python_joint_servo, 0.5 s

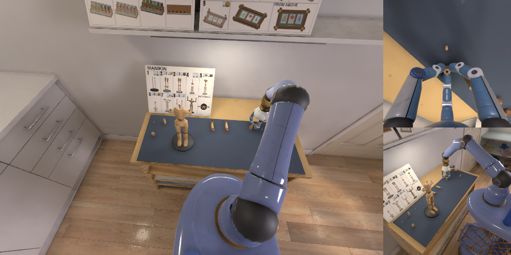R joints 19 61 -1 72 1 47 -133, 600 -194 24, 0 0 -100, -38 92 0, 10, tips 0 -13 147, 11 6 147, -13 7 147. Torso joints 577. Base. Camera 12 157 790, 57 5 -82, 9 -100 0
arm.servo_j([0.332, 1.063, -0.020, 1.255, 0.023, 0.825, -2.319])
arm.gripper.move(0.010)
arm.move_thumb(0.000, -0.013, 0.147)
arm.move_index(0.011, 0.006, 0.147)
arm.move_middle(-0.013, 0.007, 0.147)
torso.move(0.577)
base.move(0.000, 0.000, 0.000)

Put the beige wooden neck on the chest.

arm.servo_j([0.332, 1.046, -0.020, 1.260, 0.021, 0.838, -2.318])
arm.gripper.move(0.000)
arm.move_thumb(0.000, -0.008, 0.144)
arm.move_index(0.004, 0.002, 0.143)
arm.move_middle(-0.004, 0.003, 0.143)
